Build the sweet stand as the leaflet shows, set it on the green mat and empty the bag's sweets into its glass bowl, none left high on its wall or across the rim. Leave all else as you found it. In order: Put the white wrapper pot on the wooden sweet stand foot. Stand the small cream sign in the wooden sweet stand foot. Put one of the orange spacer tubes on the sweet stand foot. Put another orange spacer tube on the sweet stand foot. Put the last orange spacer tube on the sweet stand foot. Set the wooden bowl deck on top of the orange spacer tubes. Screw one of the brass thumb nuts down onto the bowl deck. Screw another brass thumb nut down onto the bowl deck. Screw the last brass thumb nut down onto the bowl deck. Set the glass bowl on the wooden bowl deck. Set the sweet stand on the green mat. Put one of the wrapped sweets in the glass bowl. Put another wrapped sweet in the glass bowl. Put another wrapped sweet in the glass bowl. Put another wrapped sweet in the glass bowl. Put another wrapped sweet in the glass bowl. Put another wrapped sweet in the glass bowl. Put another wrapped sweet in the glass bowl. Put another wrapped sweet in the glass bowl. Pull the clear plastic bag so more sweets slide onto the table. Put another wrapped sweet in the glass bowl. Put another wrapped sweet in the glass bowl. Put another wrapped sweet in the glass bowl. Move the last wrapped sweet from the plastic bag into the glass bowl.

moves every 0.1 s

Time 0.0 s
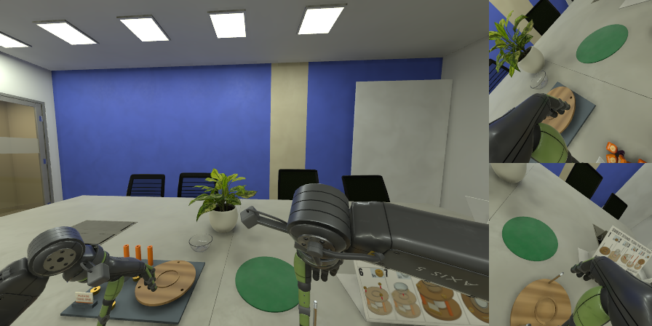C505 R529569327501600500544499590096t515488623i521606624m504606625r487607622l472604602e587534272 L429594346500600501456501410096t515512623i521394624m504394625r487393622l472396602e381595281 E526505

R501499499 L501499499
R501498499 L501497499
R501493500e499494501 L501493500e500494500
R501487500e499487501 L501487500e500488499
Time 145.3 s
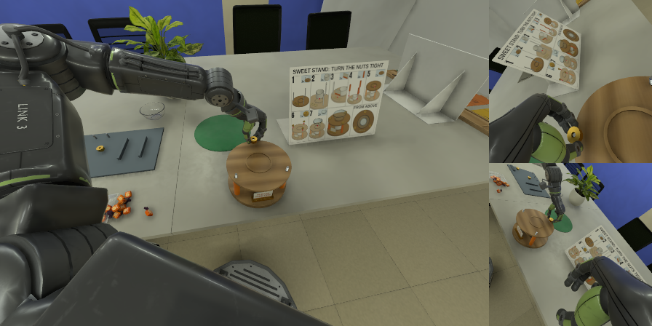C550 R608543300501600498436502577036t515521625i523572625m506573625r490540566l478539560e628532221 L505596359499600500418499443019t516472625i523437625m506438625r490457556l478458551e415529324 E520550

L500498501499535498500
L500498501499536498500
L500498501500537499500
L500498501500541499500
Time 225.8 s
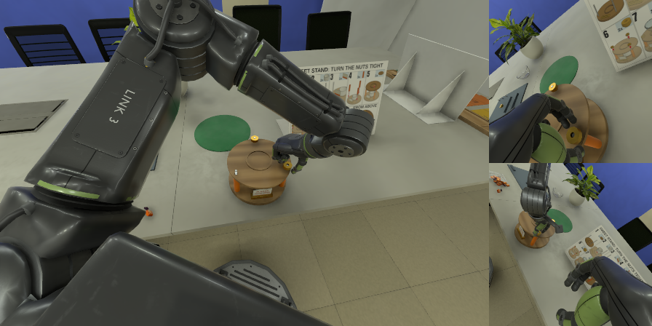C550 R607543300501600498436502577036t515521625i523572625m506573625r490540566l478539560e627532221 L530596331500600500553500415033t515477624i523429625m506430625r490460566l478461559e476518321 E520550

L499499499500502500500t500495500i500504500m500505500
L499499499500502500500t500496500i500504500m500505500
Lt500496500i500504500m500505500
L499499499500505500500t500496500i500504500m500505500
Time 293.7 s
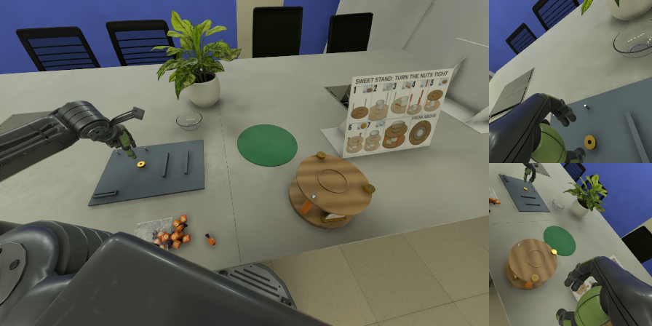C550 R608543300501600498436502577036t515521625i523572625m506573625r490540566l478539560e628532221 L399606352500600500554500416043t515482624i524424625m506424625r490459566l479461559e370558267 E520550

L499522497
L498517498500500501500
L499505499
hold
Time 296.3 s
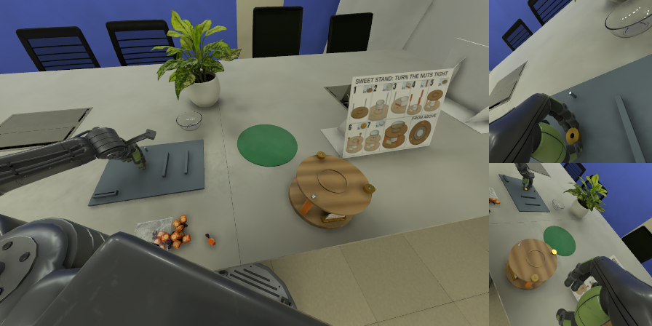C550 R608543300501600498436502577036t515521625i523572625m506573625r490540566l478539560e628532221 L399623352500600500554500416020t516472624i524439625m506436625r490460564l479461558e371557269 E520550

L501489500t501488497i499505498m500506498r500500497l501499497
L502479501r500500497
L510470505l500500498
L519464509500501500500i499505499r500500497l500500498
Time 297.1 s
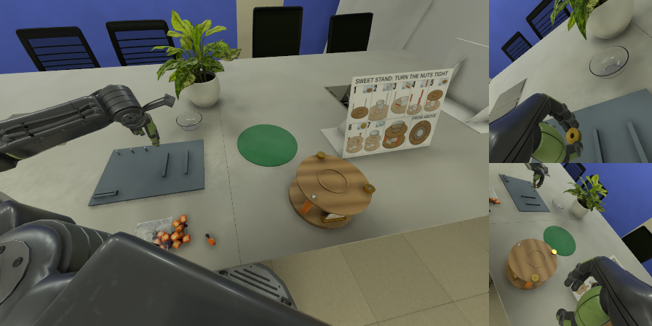C550 R608543300501600498436502577036t515521625i523572625m506573625r490540566l478539560e628532221 L421599362500600500550500414019t516472624i524439625m506436625r491459558l479459552e375554287 E520550

L561477517500503500500t501484496m499508497r499499498e530487554
L563480515500503500500t501484495i499508497l500499499e535483553
L563482511500503500500r499499499
L564483507500503499500r500498499
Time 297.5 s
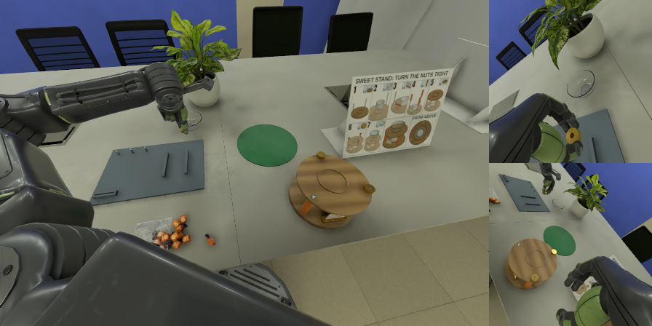C550 R608543300501600498436502577036t515521625i523572625m506573625r490540566l478539560e628532221 L445592367499600500547500412019t516471624i524439625m506436625r490458556l478458551e390548309 E520550

L565485502500503499500
L566486497500503500500e548485536
L565488491500503500500t501486496i498507498e551485531
L564488486500503499500t501484496e552487526
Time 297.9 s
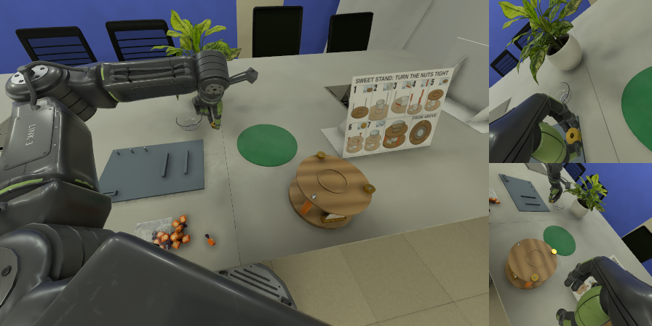C550 R608543300501600498436502577036t515521625i523572625m506573625r490540566l478539560e628532221 L476586366499600500543500410019t516471624i524439625m506436625r490457556l478458551e410542325 E520550

L563490480500503499500e553486521
L561491475500503500500e554473513
L558493469500503500500i499508497m500508496e555466506
L555493465500503499500e554464499
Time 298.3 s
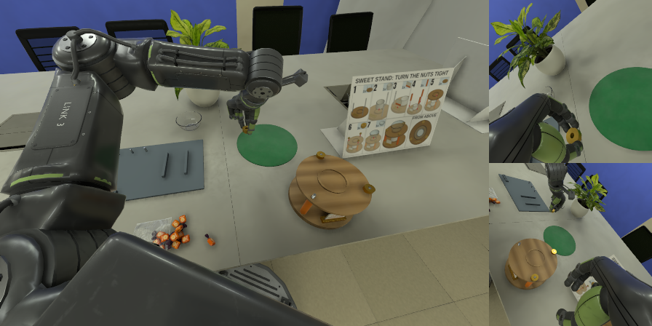C550 R608543300501600498436502577036t515521625i523572625m506573625r490540566l478539560e628532221 L502582355500600500539500408019t516471624i524439625m505437625r490457556l478458551e434532331 E520550

L552494460500503499500e554467494
L548496457500503500500e554475491
L545498453500503500500e553477486
L543498450499503500500e553482484
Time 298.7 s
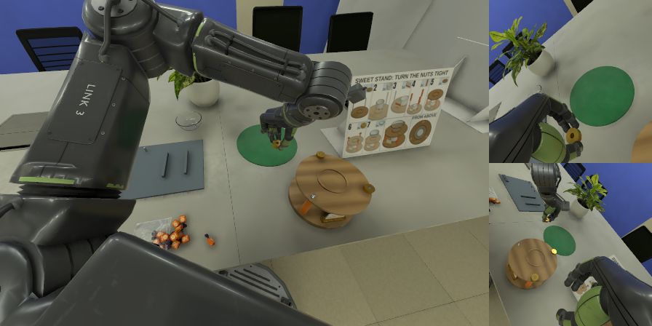C550 R608543300501600498436502577036t515521625i523572625m506573625r490540566l478539560e628532221 L521581339500600501536501407019t516472624i524439625m505437625r490457556l478458551e457519327 E520550

L540499447499503499500e551491484
L537501446500503499500
L531503450500502500500e545505485
L525505455499502500500e539508486
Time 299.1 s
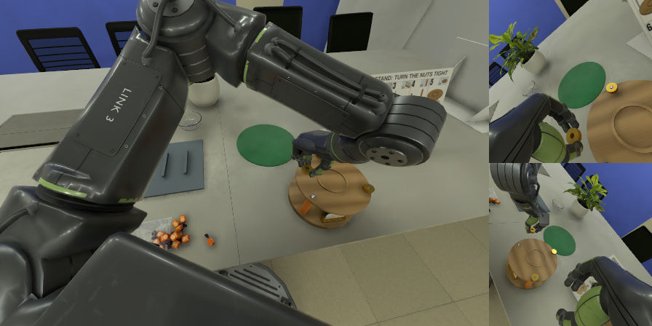C550 R607543300501600498436502577036t515521625i523572625m506573625r490540566l478539560e627532221 L540582315500600501532501405019t516472624i524439625m505437625r490457556l478458551e478518321 E520550

L518507465
L512508476
L506506487500501499500t500484495m501507498
hold
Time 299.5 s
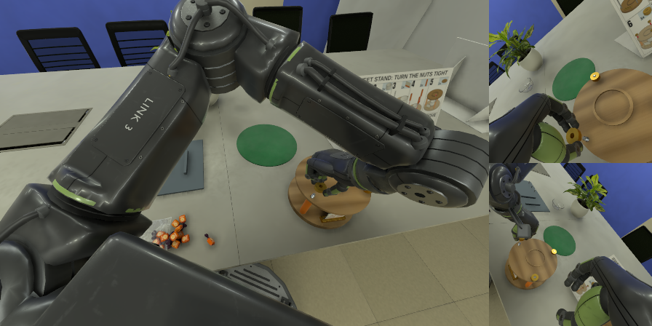C550 R607543300501600498436502577036t515521625i523572625m506573625r490540566l478539560e627532221 L545586306500600500530500405019t515472624i524439625m506436625r490457556l478458551e488520316 E520550

L498499499
hold
Lt501489497i499505499m499507497
hold
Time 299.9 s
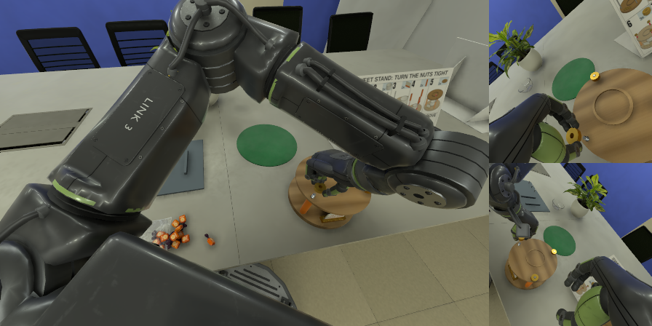C550 R607543300501600498436502577036t515521625i523572625m506573625r490540566l478539560e627532221 L544586306500600500530500405019t514472624i524439625m506436626r490457556l478458551e488520316 E520550

L498498500
hold
hold
hold
L499504501500500502500
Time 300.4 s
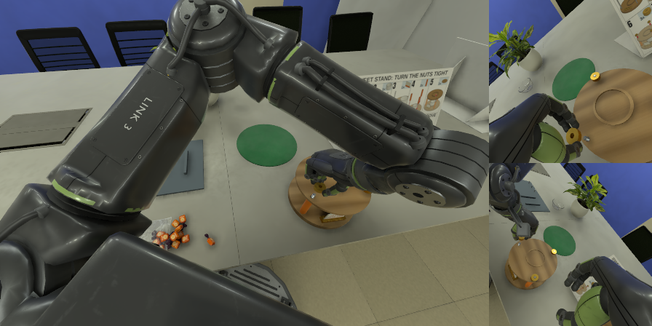C550 R607543300501600498436502577036t515521625i523572625m506573625r490540566l478539560e627532221 L544585306500600500530500405019t515472624i524439625m506436625r490457556l478458551e487520317 E520550

L500509502500500504500
L500511502
L500509500e505513504
L499505500
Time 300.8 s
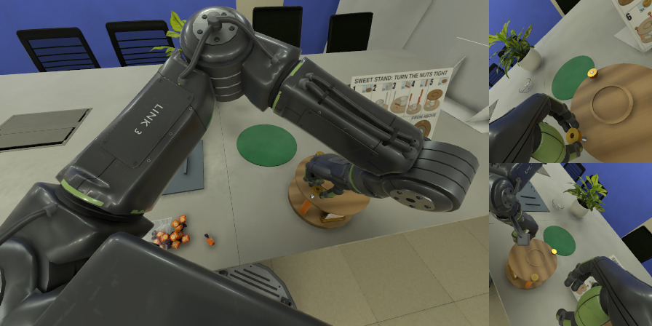C550 R607543300501600498436502577036t515521625i523572625m506573625r490540566l478539560e627532221 L544590307496600500530501405019t515472624i524439625m506436625r490457556l478458551e489524317 E520550

hold
hold
hold
L499500499
L499502499
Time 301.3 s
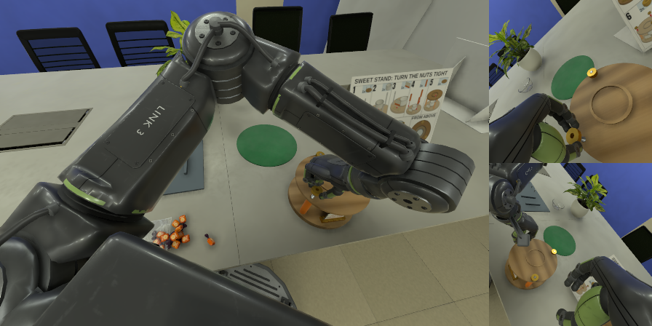C550 R607544300501600498436502577036t515521625i523572625m506573625r490540566l478539560e627532221 L545591307497600500530501405019t515472624i524439625m506436625r490457556l478458551e490525318 E520550

L499504499t502489497i498505498m500506498
L499504499e502508502
L499504499e502512504
L499504500e502513504
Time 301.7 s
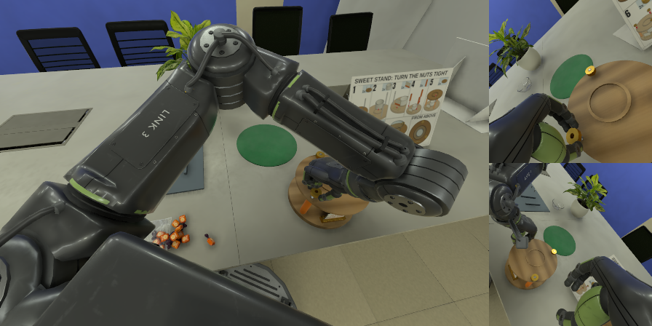C550 R607543300501600498436502577036t515521625i523572625m506573625r490540566l478539560e627532221 L545593307496600500530501405019t516472624i523439625m506436625r490457556l478458551e490528319 E520550

L499504500e502511503
L499505499e502506501
L499505499
L499505499
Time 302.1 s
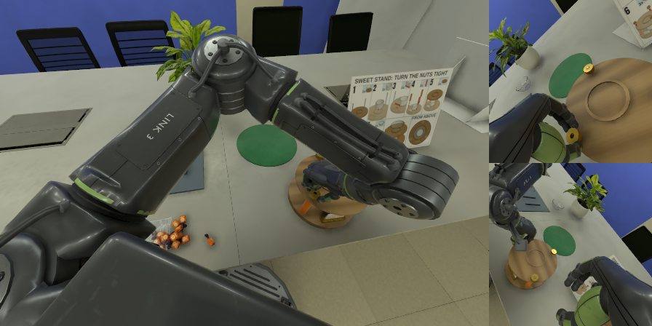C550 R607543300501600498436502577036t515521625i523572625m506573625r490540566l478539560e627532221 L545596307496600500530501405019t516472624i523439625m506436625r490457556l478458551e491531319 E520550

L499503499
L499499499t501487496i499506498m500507497
Lt501486496i499507498
hold
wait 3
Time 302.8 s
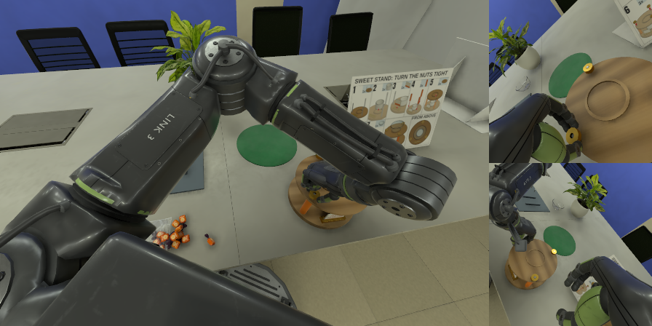C550 R607543300501600498436502577036t515521625i523572625m506573625r490540566l478539560e627532221 L545596307496600500530501405019t516471624i523439625m506436625r490457556l478458551e491531319 E520550

L498499499499521497500t500488497i499506498
L498499499498542495500t500490498m500506498e467507522
L498498499499550496500i500505499
L498499500500551498500t501489497
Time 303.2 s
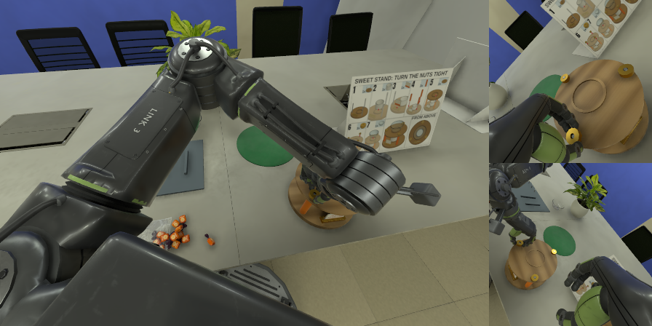C550 R607543300501600498436502577036t515521625i523572625m506573625r490540566l478539560e628532221 L545596307500600499473500404020t516472624i524439625m506437625r490457556l478458551e480533326 E520550

L499499499500551499500t500486496i499506498m500506498
L499498499500551499500t500485496i499506498m500506498
L499498500500551499500e453510513
L499498500500551498500
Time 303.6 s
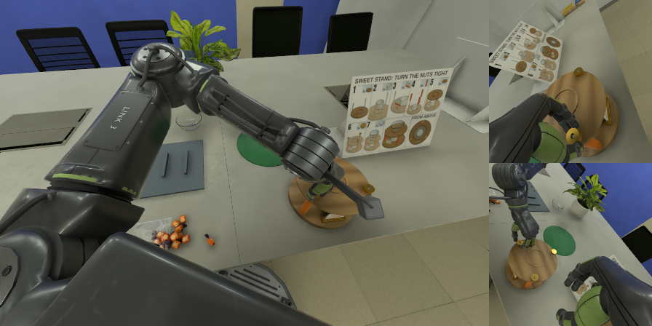C550 R607543300501600498436502577036t515521625i523572625m506573625r490540566l478539560e628532221 L545596306499600500414499449019t516472624i524439625m506437625r490457556l478458551e461536333 E520550

L499498501500546498500
L499498501500542498500e477507503
L499498501500539499500
L500498502499538499500
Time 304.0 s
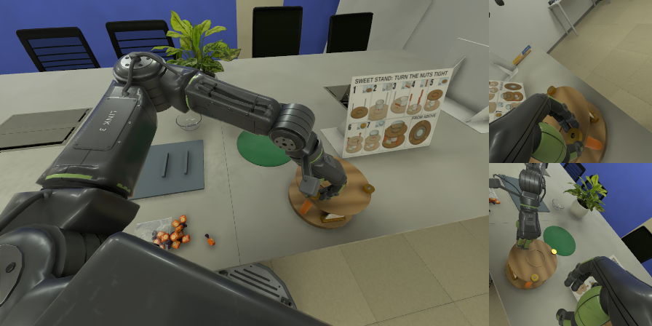C550 R608543300501600498436502577036t515521625i523572625m506573625r490540566l478539560e628532221 L544596306500600501400500502019t517472624i524439625m506437625r490457556l478458551e450540335 E520550

L500498502499538499500e500528504
L500498502499540499500t498486496
L500498501499542499500
L500498501500545499500
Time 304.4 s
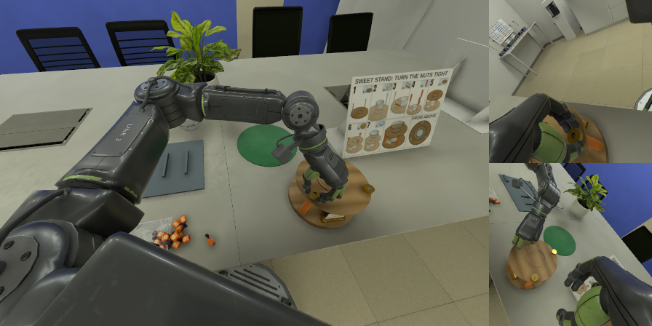C550 R608543300501600498436502577036t515521625i523572625m506573625r490540566l478539560e628532221 L544596307500600500424500564019t517472624i524439625m506437625r490457556l478458551e453552336 E520550

L501498501500548499500
L501498500499550500500
L501498500499552500500t496487496i498507498e548504489
L500498499500552499500
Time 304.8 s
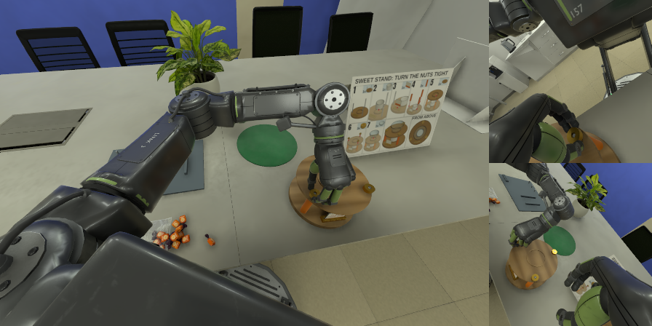C550 R608543300501600498436502577036t515521625i523572625m506573625r490540566l478539560e628532221 L544596307501600500487500599019t517471624i524438625m506437625r490457556l478458551e469557333 E520550

L500499499500552499500e548492483
Re500498499 L500499498500553500500e547476480
L500499498501552500500e544468478
L500499498500542500500
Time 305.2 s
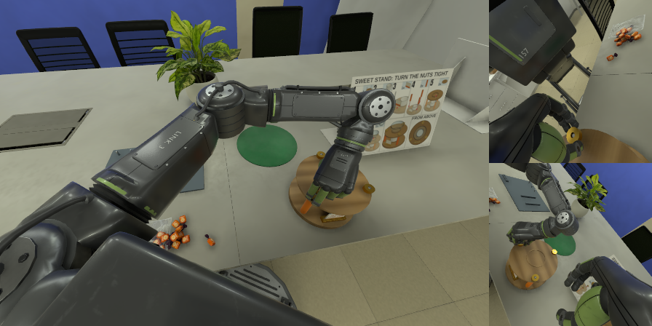C550 R607544300501600498436502577036t515521625i523572625m506573625r490540566l478539560e628532221 L544596307501600500558499581019t517471624i523438626m506437625r490457556l478458551e487550326 E520550

L500498498500522501500
hold
hold
hold
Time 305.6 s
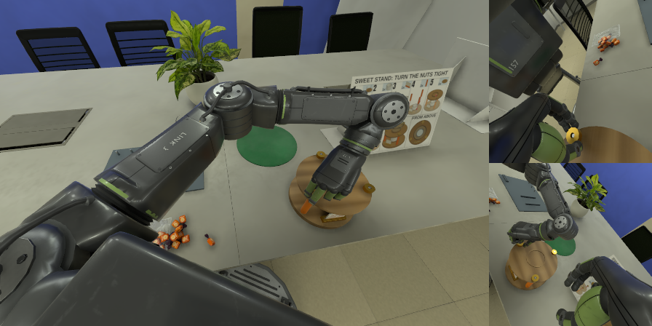C550 R607543300501600498436502577036t515521625i523572625m506573625r490540566l478539560e627532221 L544596307500600500567500574019t515471624i523438625m506436625r490457556l478458551e491549323 E520550

L500499498500499500500t498493499i500504499m500504499
L500499498500498500500t500499500i500501500m500501500
Lt500502500i500498500m500498500
L500499498500495501500t500504500i499496500m500496500
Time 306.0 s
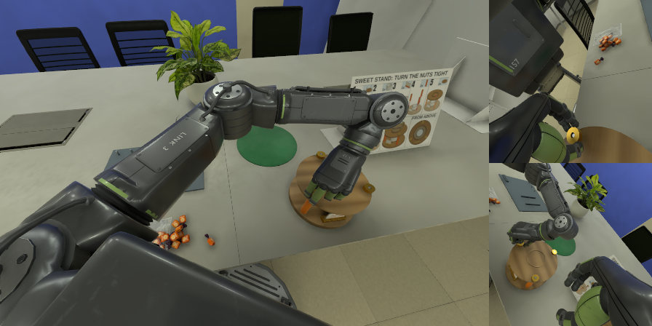C550 R607543300501600498436502577036t515521625i523572625m506573625r490540566l478539560e628532221 L544596307501600500566500575021t516473624i524437626m506435626r490457556l478458551e491549324 E520550

L500499499500477501500t500508500i500489500m500491500r500501502l500501501e488499507
L500499500500459501500t500508500i500489500m500492500r500502504l501502503
L499498501500450501500t500504500i500492500m500495500r500503505l501503504e462501519
L499498501499449500500i500498500r500501506l501501505
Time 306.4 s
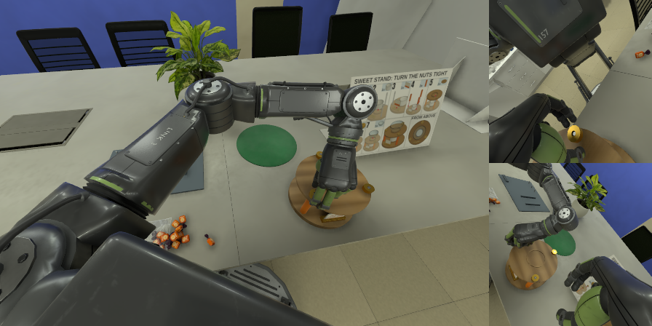C550 R607544300501600498436502577036t515521625i523572625m506573625r490540566l478539560e627532221 L544597307500600500522500597039t516480624i524426626m506427626r490459559l479460554e481549329 E520550

L499498500499448500500i500501500e455495516
L499499499499449501500t499499500r500500504l500501503
L498497499500448501500l500500502e457484508
L498497500500449500500r500500502l500500502
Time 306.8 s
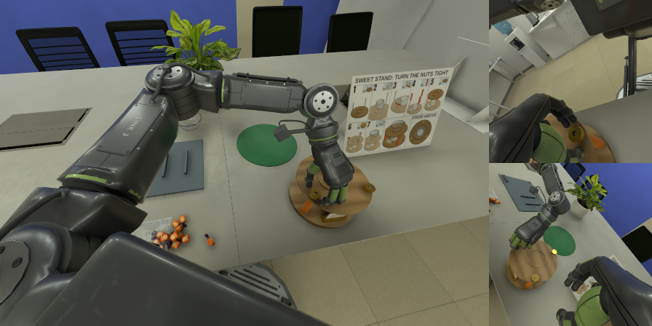C550 R607543300501600498436502577036t515521625i523572625m506573625r490540566l478539560e627532221 L545596307500600501449499586038t515479624i524427626m506427626r490460564l479461558e462545334 E520550

L498498500499451500500r500500502e468469499
L498499499499454500500
L498499498500461500500
L498499498500468500500e500453484
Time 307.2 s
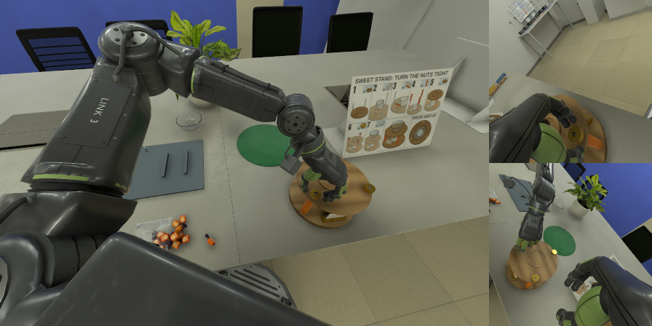C550 R607543300501600498436502577036t515521625i523572625m506573625r490540566l478539560e628532221 L545596307500600500405500531037t515479624i524427626m506427626r490460566l479461559e452530332 E520550

L499499499500472500500e511446476
L499500500500473500500
L498500499500474501500e519456470
L498499499499475501500e512478483
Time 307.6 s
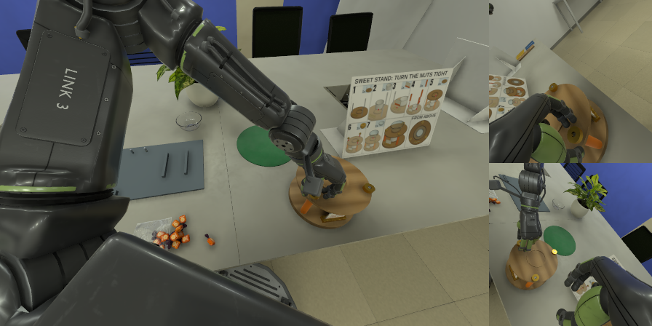C550 R607544300501600498436502577036t515521625i523572625m506573625r490540566l478539560e628532221 L545596307500600500400500497037t515479624i524427626m506427626r490460566l479461559e458508321 E520550

L498499499499476500500e505500499
L499499500500476500500e502513509
L499499500500469500500e509516509
L500499500500458500500
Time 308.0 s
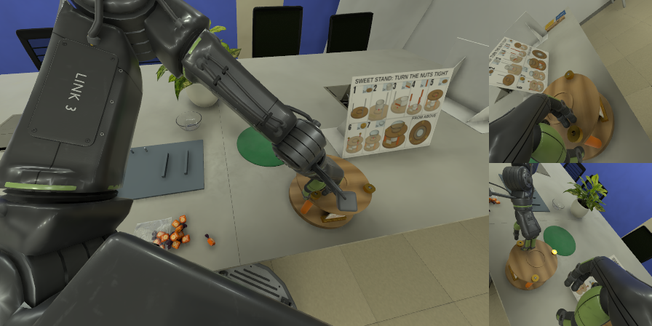C550 R607543300501600498436502577036t515521625i523572625m506573625r490540566l478539560e628532221 L544596307500600499412500452037t515479624i524427626m506427626r490460566l479461559e460511322 E520550

L500498498501451501500
L500499498501449501500
L500499498501449501500e543505486
L499499499500448501500e540528499
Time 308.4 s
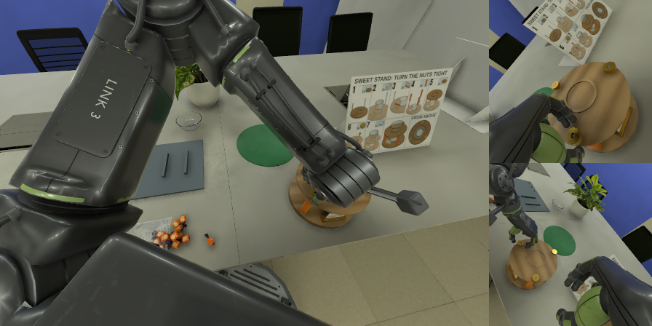C550 R607543300501600498436502577036t515521625i523572625m506573625r490540566l478539560e627532221 L545596307501600500468500405037t515479624i524427626m506427626r490460566l479461559e476511318 E520550

L499500499499449501500e537547509
L499500499499449501500e535558510
L498500498500462502500e526547505
L498500498500482502500
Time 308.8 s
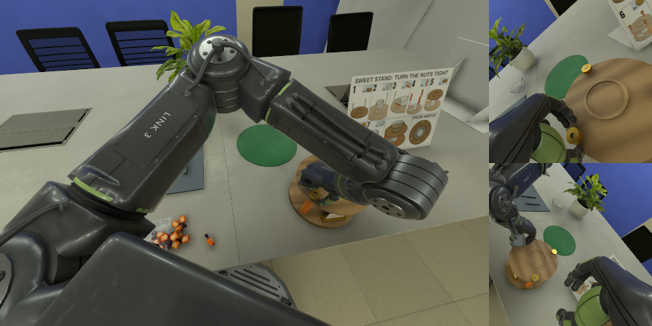C550 R607543300501600498436502577036t515521625i523572625m506573625r490540566l478539560e627532221 L545596307500600500529500404037t515479624i524427626m506427626r490460566l479461559e489531321 E520550

hold
hold
hold
hold
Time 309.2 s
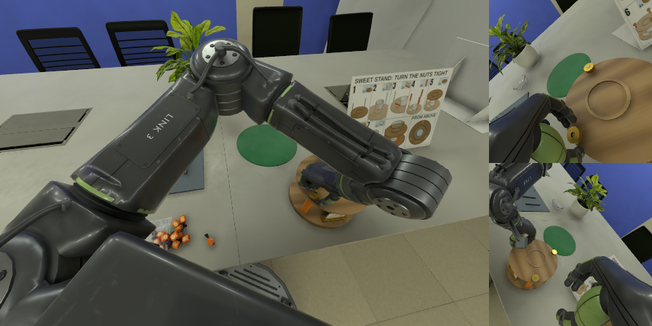C550 R607543300501600498436502577036t515521625i523572625m506573625r490540566l478539560e627532221 L545596307500600500530500405037t515479624i524427626m506427626r490460566l479461559e490532321 E520550

hold
L499500499
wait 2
Lt500499500i500503500m500502500
Lt500495500i500506500m500506500
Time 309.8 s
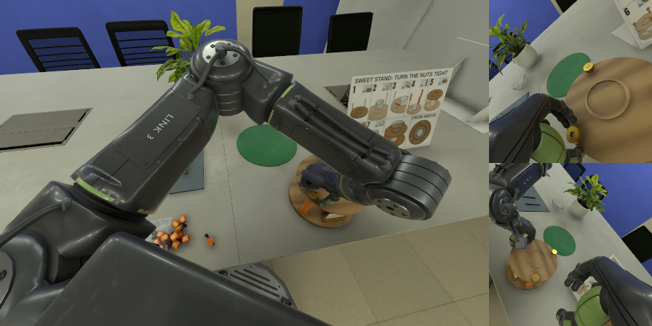C550 R607543300501600498436502577036t515521625i523572625m506573625r490540566l478539560e627532221 L545596307500600500530500405036t515479624i524428626m506428626r490460566l479461559e490532321 E520550

L499500500500501500500i500506500
L499499499500502500500t500495500i500506500m500506500
L499499499500502499500t500496500i500506500m500506500
L499499500500502499500t500496500i500506500m500506500
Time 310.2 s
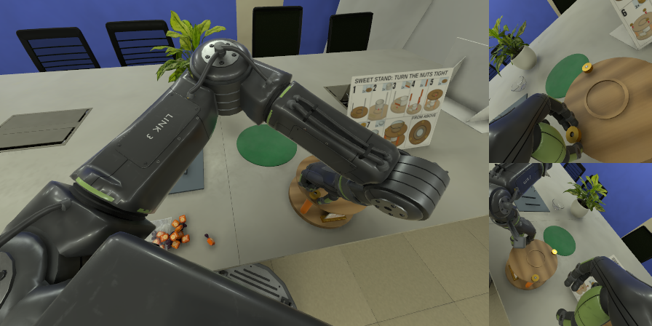C550 R607543300501600498436502577036t515521625i523572625m506573625r490540566l478539560e627532221 L545596307500600500528500404023t515473624i524435626m506434626r490460566l479461559e489532321 E520550

L499499500500505500500t500496500i500507499m500501499
L499499499500522500500t500499500i500503499m500503499
L499499499500541499500t500494499i499504499m500505498r500500499e473509518
L498499499500549498500t501490497i499505498m500508497r500500497l501500497
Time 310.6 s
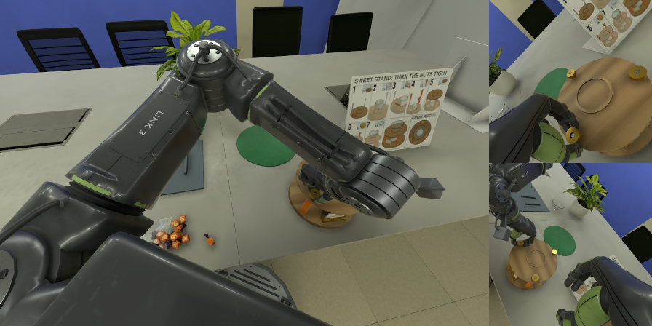C550 R607543300501600498436502577036t515521625i523572625m506573625r490540566l478539560e627532221 L545596307500600500487500401021t515472625i524437626m506436626r490460566l479461559e483533325 E520550

L498499499500550498500t501489497i499506498
L499499499500551499500t501488497i499507498r500500497
L499498500500551499500t500486496r500500497l500500498e454506514
L499498500500550499500m500507498r500500497l500500498
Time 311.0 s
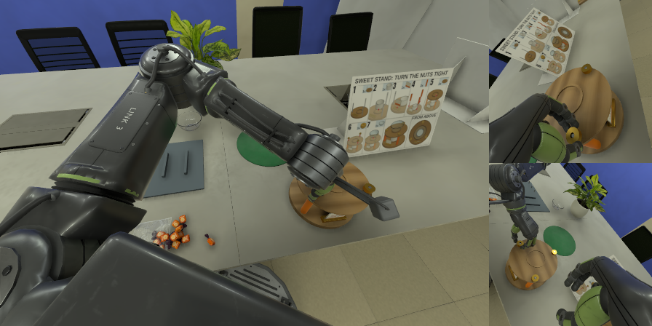C550 R607543300501600498436502577036t515521625i523572625m506573625r490540566l478539560e628532221 L545597307500600500423499436019t516472624i524438626m506436625r490460562l479461556e465536332 E520550

L498498500500550499500r500500497l500500498
L499498501500546498500r500500497l501499498
L499498501500541498500i499507498l500499498
L499498501500539499500r500499497l500499498
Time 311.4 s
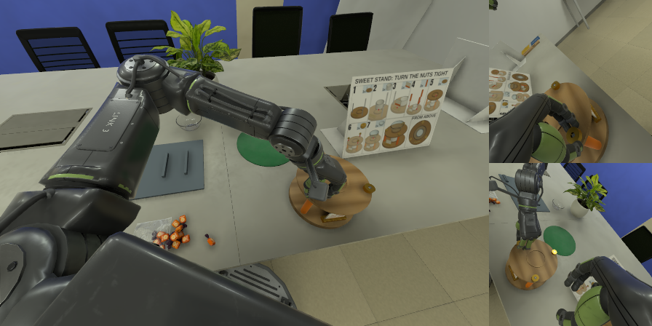C550 R607543300501600498436502577036t515521625i523572625m506573625r490540566l478539560e628532221 L545597307500600500400500497019t516471624i524438626m507436626r490460559l479460553e451541335 E520550

L500498501499538499500
L500498502499539499500e502515502
L500498502500541499500r499499499l500499499
L500498501500543499500
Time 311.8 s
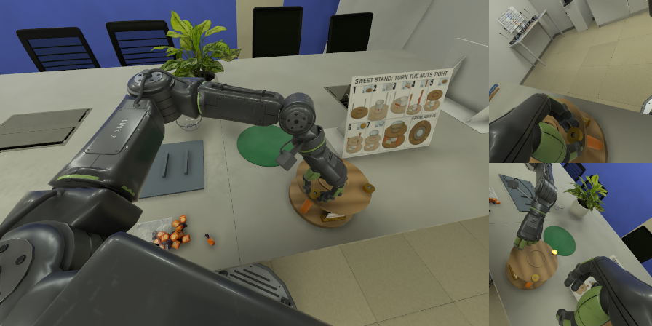C550 R608543300501600498436502577036t515521625i523572625m506573625r490540566l478539560e628532221 L545597307500600501416500554019t517472624i525438626m507437626r490458557l478459552e452548336 E520550

L501498500499545499500
L501498500499548500500t498486496r500499499e537515496
L501498500500551500500
L501498500500552499500
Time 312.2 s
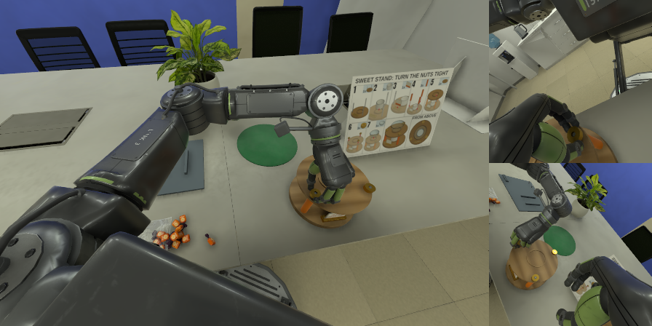C550 R608543300501600498436502577036t515521625i523572625m506573625r490540566l478539560e628532221 L545597307501600500472500596019t517471624i525437626m507437626r490458556l478458551e466555334 E520550

L501498499500552499500e549499485
L500499499500551500500e548491483
L500499499500551500500e547479479
L500499499500551500500t497487496i498509497
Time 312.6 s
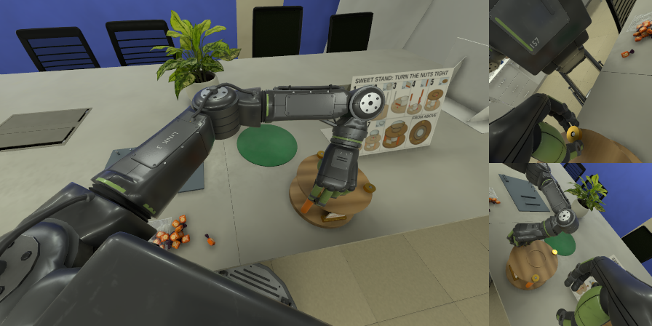C550 R608543300501600498436502577036t515521625i523572625m506573625r490540566l478539560e628532221 L545596307501600499545500589019t517470624i525437626m507436626r490458556l478458551e484552327 E520550

L500498498501540500500
L500498498501520501500e518494489
L500498499500506501500
hold
